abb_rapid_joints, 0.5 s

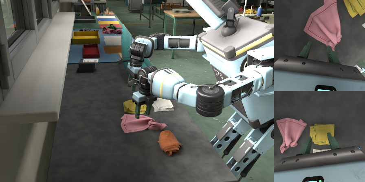R joints 113 31 -83 95 78 -89 53, 567 -133 133, 18 3 -98, 17 -98 0, 52. L joints 108 30 -82 92 83 -85 -1, 551 108 93, 7 -14 -99, -89 -46 0, 52. Torso joints 397. Base. Camera 792 1245 710, -17 -90 -40, -98 18 2
T_ROB_R: MoveAbsJ [113.2,31.5,-82.7,95.1,78.3,-88.9,52.9], vmax, fine, tool0;
T_ROB_R: g_MoveTo 51.8;
T_ROB_L: MoveAbsJ [108.4,29.9,-82.4,92.3,82.6,-84.7,-0.9], vmax, fine, tool0;
T_ROB_L: g_MoveTo 51.9;
Set_torso [397.5];
Set_base [0.0,0.0,0.0];

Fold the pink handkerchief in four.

T_ROB_R: MoveAbsJ [113.1,31.4,-82.7,95.0,78.3,-88.8,52.8], vmax, fine, tool0;
T_ROB_L: MoveAbsJ [107.8,26.2,-84.2,81.7,84.3,-82.8,-21.2], vmax, fine, tool0;
Set_base [0.0,-0.2,0.0];
